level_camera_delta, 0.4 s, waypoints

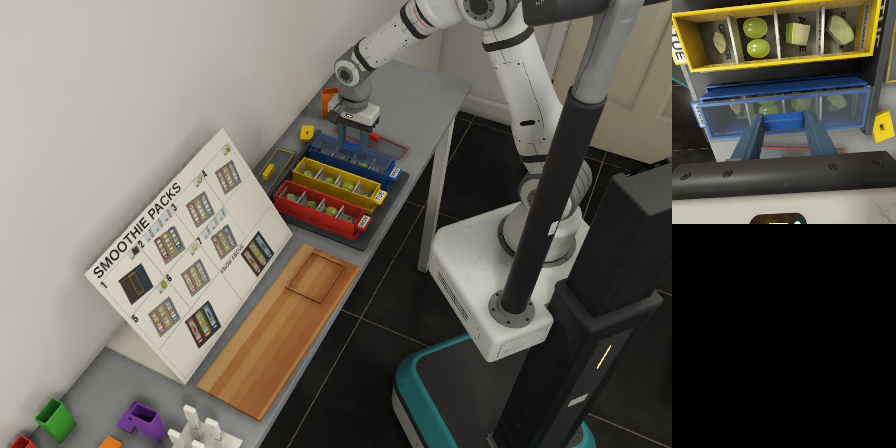R 39 1063 1179, 0 100 0, -89 0 45, 43. Base. Camera 2003, 0 75 66, 100 0 0

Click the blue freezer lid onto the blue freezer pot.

R500504501500500500488 B499500501
